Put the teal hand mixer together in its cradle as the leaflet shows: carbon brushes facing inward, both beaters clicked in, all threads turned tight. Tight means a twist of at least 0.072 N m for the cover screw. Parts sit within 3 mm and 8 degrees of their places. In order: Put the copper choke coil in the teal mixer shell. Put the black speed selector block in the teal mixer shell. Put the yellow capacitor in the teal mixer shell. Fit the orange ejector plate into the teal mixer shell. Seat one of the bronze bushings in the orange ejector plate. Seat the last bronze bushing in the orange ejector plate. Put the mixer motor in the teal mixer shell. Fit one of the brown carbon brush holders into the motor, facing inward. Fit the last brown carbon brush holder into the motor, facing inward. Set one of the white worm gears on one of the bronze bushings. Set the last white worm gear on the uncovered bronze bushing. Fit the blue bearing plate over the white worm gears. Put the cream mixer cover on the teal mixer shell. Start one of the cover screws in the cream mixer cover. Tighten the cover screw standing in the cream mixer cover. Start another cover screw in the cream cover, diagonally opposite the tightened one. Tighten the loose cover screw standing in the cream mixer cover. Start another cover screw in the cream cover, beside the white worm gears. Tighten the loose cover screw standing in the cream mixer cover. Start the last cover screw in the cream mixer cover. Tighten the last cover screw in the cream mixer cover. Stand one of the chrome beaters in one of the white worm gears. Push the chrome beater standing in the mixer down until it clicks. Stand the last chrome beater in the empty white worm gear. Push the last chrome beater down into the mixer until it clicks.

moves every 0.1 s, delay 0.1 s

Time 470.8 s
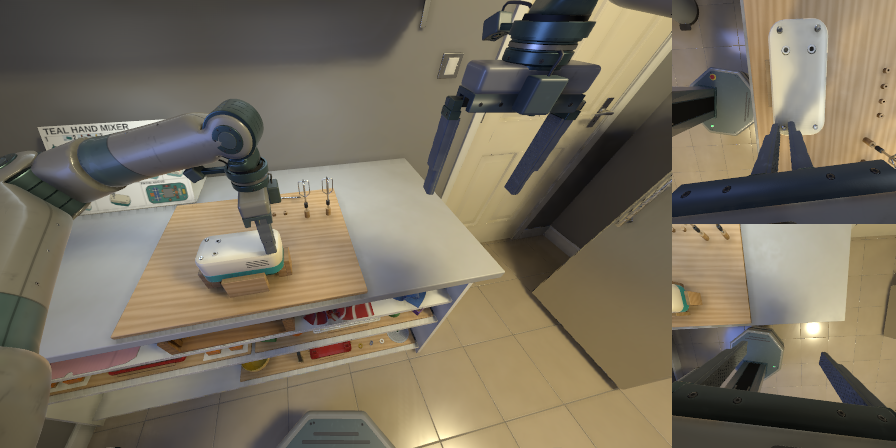C544 R556555327500600500600500499128e633506295 L463597335500600500470500595015e381550323

L506477530500479500500e511474505
L509479547500469500500e516469507
L511482558501461500537e522473510
L513485565501456500500e527480513
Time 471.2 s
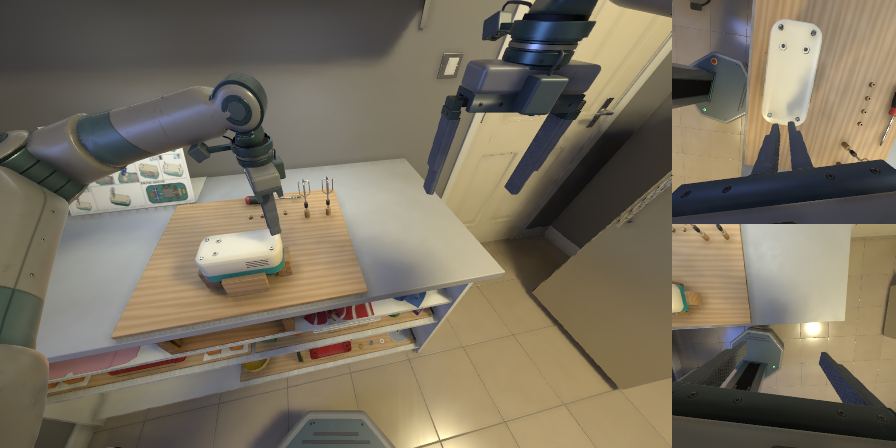C544 R556555327500600500600500499128e633506295 L465591347500600499445501583015e386541325

L513488567501454500500
L513490569501453500500
L513492569501453500500
L512495568502454500500
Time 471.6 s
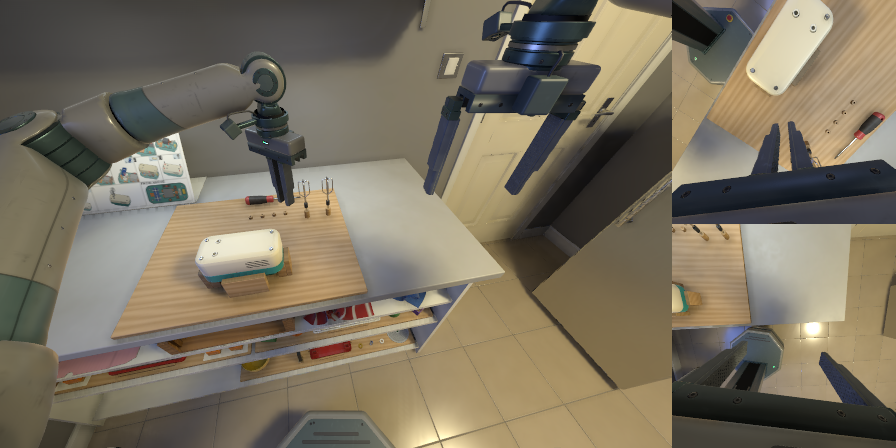C544 R556555327500600500600500499128e633506295 L470588372500600498408501540048e397538330

L512497565502455501500
L511500560502459501500e546495515
L510503553502464501500e544497513
L507507542502471500500e535500510
